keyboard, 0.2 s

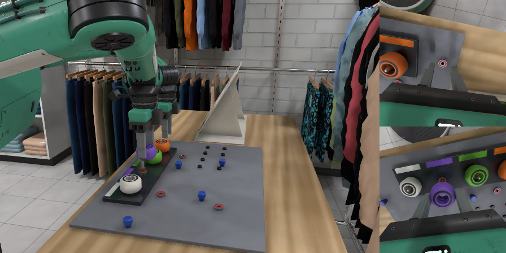R -116 320 793, 0 100 0, 21 0 98, 53. L -81 371 1080, 0 100 0, 20 0 98, 36. Base. Camera 421, 0 30 95, 100 -1 0

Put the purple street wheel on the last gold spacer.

R> a8 f2 w3 x10
